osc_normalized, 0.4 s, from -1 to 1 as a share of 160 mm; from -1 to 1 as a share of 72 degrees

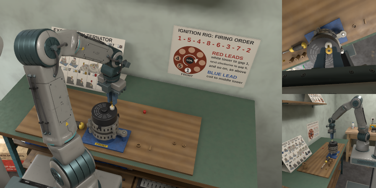R 436 1 234, 0 0 -100, -34 -94 0, 16. Base. Camera -416 -314 1087, 73 17 -67, 26 -96 4

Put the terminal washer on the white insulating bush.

[0.000, 0.004, -0.038, 0.000, 0.000, 0.000, 0.87, 0.000, 0.000, 0.000]
